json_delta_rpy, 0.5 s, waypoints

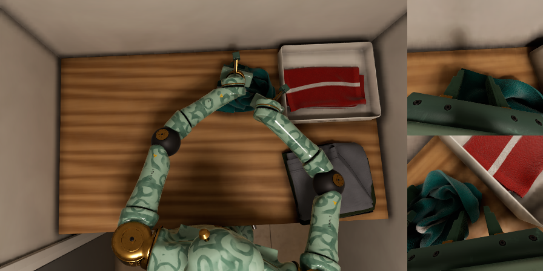R 662 -53 840, 41 -9 -91, -24 -97 -1, 35. L 774 82 824, 64 -1 -77, -2 -100 0, 45. Base. Camera 318 103 2025, 13 4 -99, 25 -97 0

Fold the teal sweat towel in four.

{"right": {"position": {"x": 2.0, "y": -1.7, "z": -14.0}, "grip": 0.28}, "left": {"position": {"x": 0.4, "y": -0.1, "z": -7.1}}, "base": {"forward": 0.0, "left": 0.1, "turn_left": 0.0}}
